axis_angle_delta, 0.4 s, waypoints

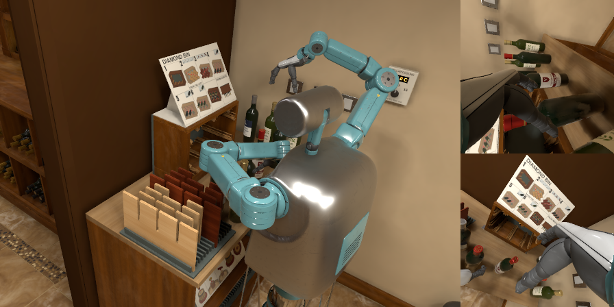R 382 -322 552, 0 0 -100, 100 0 0, 96, tips 15 -12 123, 21 106 124, 4 106 125. L 355 -206 227, 59 15 -79, -26 97 0, 96, tips 15 8 124, 21 -102 125, 4 -102 125. Base. Camera -341 880 1053, 53 -67 -52, -74 -67 10

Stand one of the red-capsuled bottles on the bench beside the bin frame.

right position: 0.0 0.0 0.0
left position: 5.0 1.4 -6.5; rotation: 0.15 0.41 -0.90 0.5; gripper: 9.6; thumb: 0.0 0.0 0.0; index: 0.0 0.0 0.0; middle: 0.0 0.0 0.0
base: 0.0 0.0 0.0
